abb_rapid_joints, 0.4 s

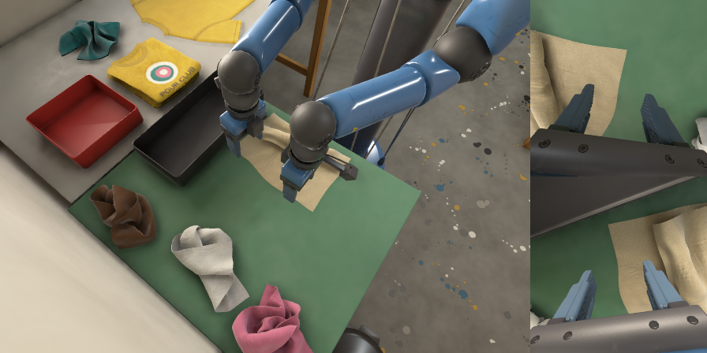R joints -13 4 92 1 -97 -70, 448 -130 882, -2 1 -100, -99 13 2, 64. L joints -25 12 83 0 -95 -65, 467 38 883, -1 0 -100, 100 0 -1, 64. Torso joints 801. Base. Camera 763 158 1503, -38 -28 -88, -60 80 1
T_ROB_R: MoveAbsJ [-12.6,4.0,92.5,0.7,-97.4,-69.8], vmax, fine, tool0;
T_ROB_R: g_MoveTo 63.6;
T_ROB_L: MoveAbsJ [-24.5,11.6,82.9,0.2,-95.2,-65.3], vmax, fine, tool0;
T_ROB_L: g_MoveTo 64.0;
Set_torso [801.4];
Set_base [0.0,0.0,0.0];

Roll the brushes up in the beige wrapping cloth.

T_ROB_R: MoveAbsJ [-12.7,4.0,92.3,0.7,-97.2,-69.8], vmax, fine, tool0;
T_ROB_R: g_MoveTo 57.6;
T_ROB_L: MoveAbsJ [-24.6,11.4,83.1,0.2,-95.1,-65.2], vmax, fine, tool0;
T_ROB_L: g_MoveTo 58.0;
Set_torso [758.0];
Set_base [-0.1,0.0,0.0];
